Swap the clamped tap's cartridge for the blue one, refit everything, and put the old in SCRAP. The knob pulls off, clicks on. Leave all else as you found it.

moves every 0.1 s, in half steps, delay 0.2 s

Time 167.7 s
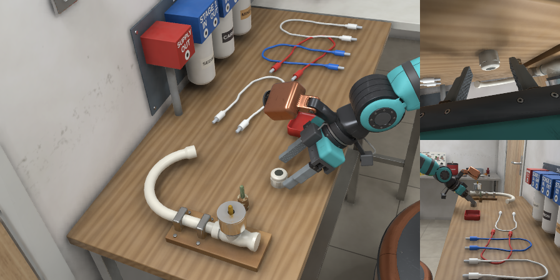C542 R517683421428569500500500400065

hold
hold
hold
R500498500
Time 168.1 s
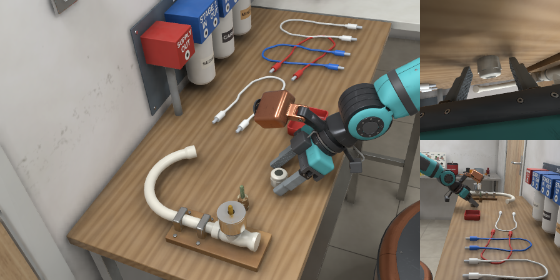C542 R513687421428570500500500400065

R500498500500500500460
R500498500500500500460
R502498499500500500460
R502498499500500500460
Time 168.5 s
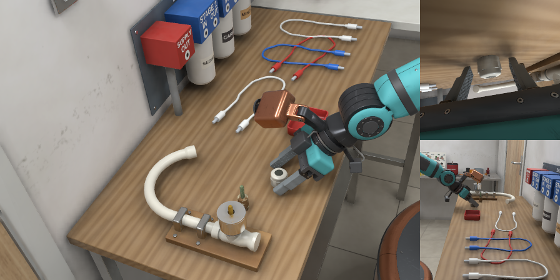C542 R513687421428570500500500400052

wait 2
R502494499
R502474499
R498450494
R488430479501496502500
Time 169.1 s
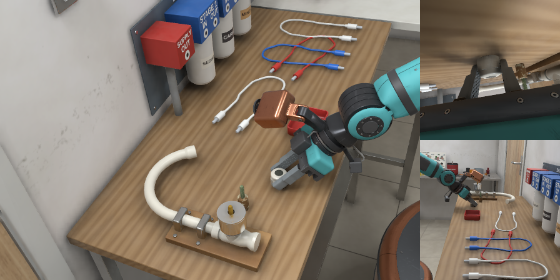C542 R513687421428570500500500400034

R478424459501492502500
R462426436500488500500
R451428419500486500500
R444428407500484500500
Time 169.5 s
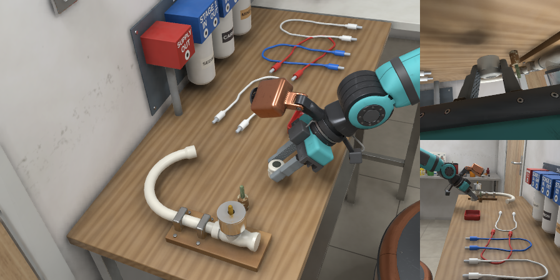C542 R511677418428569499502500400034

R442426403498482501500
R442426401498480501500
R442426403498480501500
R444434407498482501500
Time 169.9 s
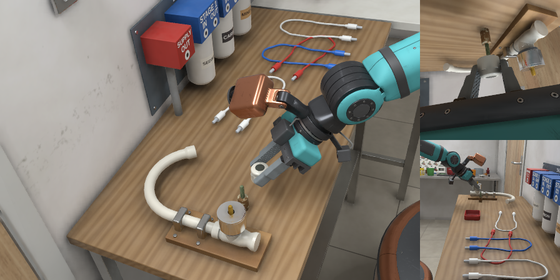C542 R502664403429570493511501401034

R450450417498484501500
R464482439
R481512466500494500500
R496518485
